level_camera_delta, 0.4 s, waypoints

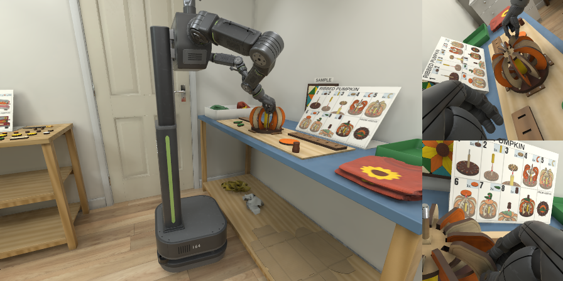R 315 154 1091, 13 91 40, 97 -3 -25, 0, tips 12 34 104, 20 46 105, 5 47 104, -9 36 47, -18 35 43. L 251 28 1459, 0 100 0, -58 0 81, 14, tips 13 -26 105, 20 -53 105, 5 -53 105, -8 -34 56, -18 -33 50. Base. Camera 1088, 0 28 96, 100 1 0

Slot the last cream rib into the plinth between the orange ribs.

R501503507492500501500t504530483i496483492m499485491r500500500l500500500 L500500500500500500501t500500500i501499500m500500500r500500500l500500500 B500500500
